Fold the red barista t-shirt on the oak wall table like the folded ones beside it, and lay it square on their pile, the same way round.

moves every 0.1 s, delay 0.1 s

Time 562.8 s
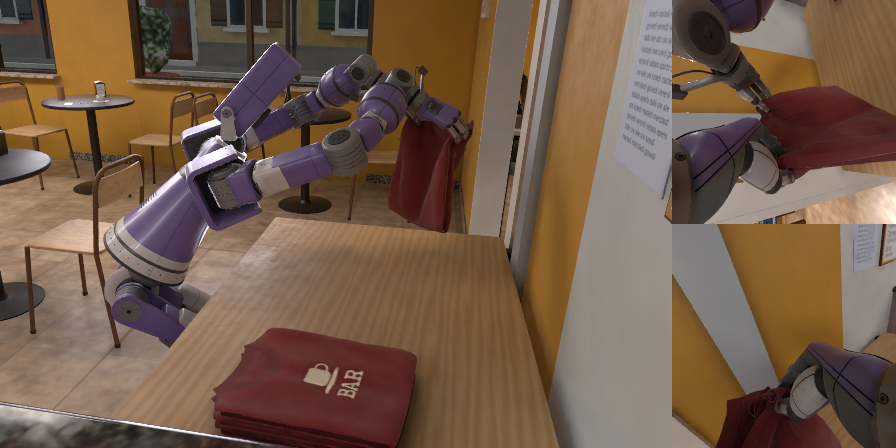C522 R586578623565567536548500413003t513535624i520553626m505554626r488548621e504581574 L561578668565568536452500588002t517460624i521442625m504445625r487448622e470582711

R506493500501504498500 L512493504501504498500
R505494501501504498500 L511495504501503498500
R504496501501503499500 L508496503501503498500
R503497501500502499500 L506497503
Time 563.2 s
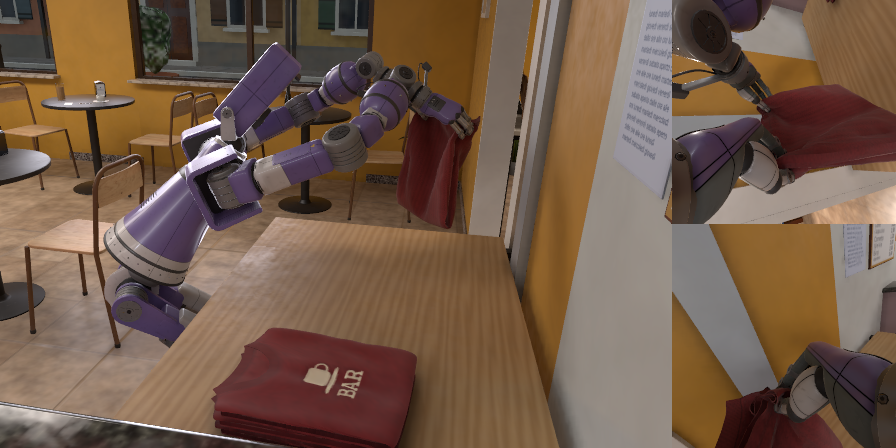C522 R588575623569565532543500410003t513535624i521553626m506554626r488548621e504580578 L566575670568565533457500590001t517460624i521441625m504445625r487448622e471580707

R502497500 L504498502
R501498500500501500500 L503498501500501500500
hold
hold
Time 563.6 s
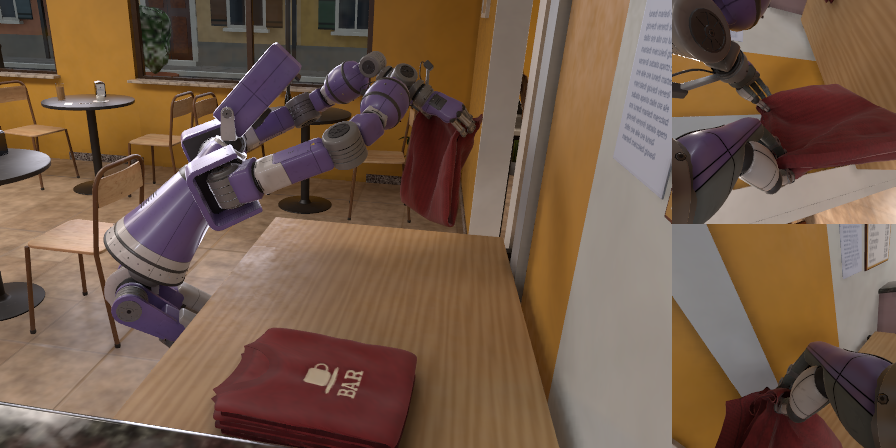C522 R590574623570564531541500409003t513535624i521553626m506554626r488548621e504579580 L569574670570564531459500591001t517460624i521441625m504445625r487448622e472580706

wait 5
R500500500
hold
B500499499
B499496495
L500500499 B498492489
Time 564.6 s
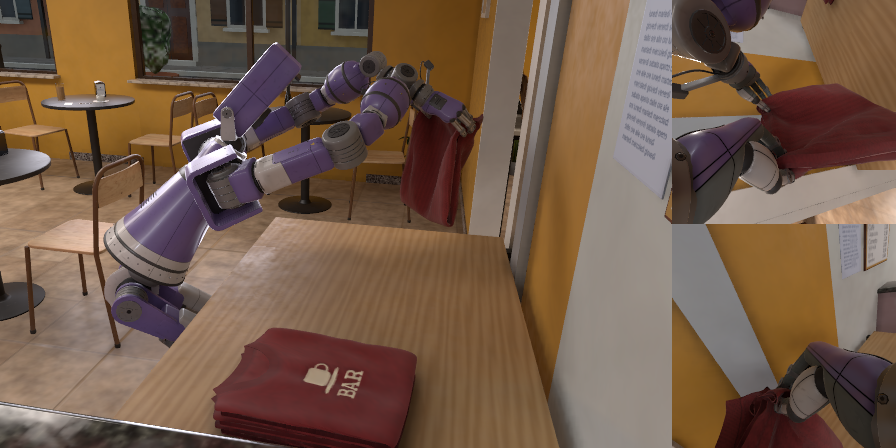C522 R590574623570564531540500409003t513535624i521553626m506554625r488548621e504579580 L569574670570564531460500591001t517460624i521441625m504445625r487448622e472580705

B497487483
B496483478
B495479473
B494476469
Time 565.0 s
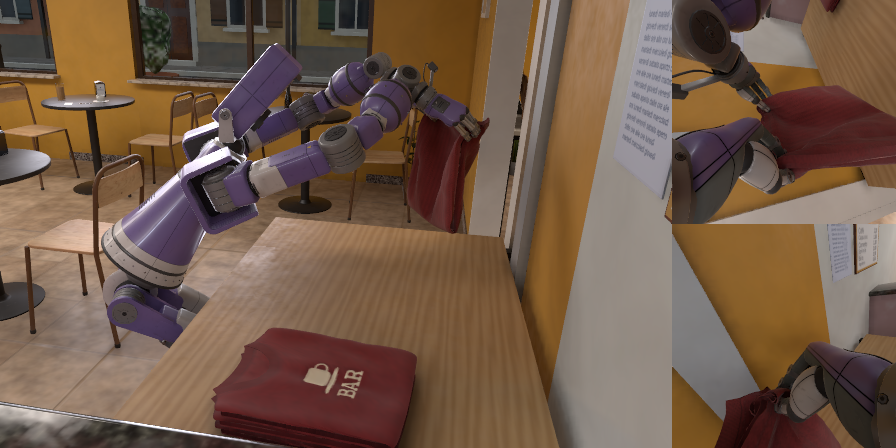C522 R589574607571564527536500407003t513535624i521553626m506554626r488548621e502579570 L571574655572564527464500593001t518460624i521441625m504445625r487448622e476580697

Lt502469484 B493473465
B492470461
B492468457
B491465454
